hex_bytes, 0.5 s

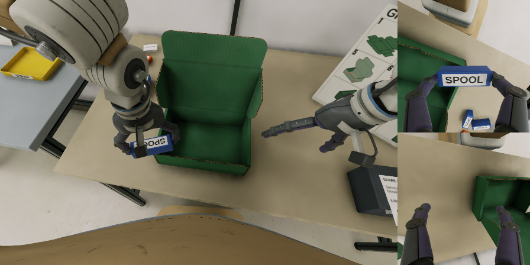R 222 374 193, -24 96 12, -96 -25 12, 126, tips 0 -75 146, 0 74 147. L -113 404 199, -1 100 0, -96 -1 -27, 92, tips 0 56 146, 0 -53 147. Base. Head 4 60. Camera 1327, 0 87 50, 100 0 0

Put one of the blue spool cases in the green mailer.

7FD7FA8018008008000008008008008008008008343DA87E80B80BC0A62D800800800800800800800800800800800
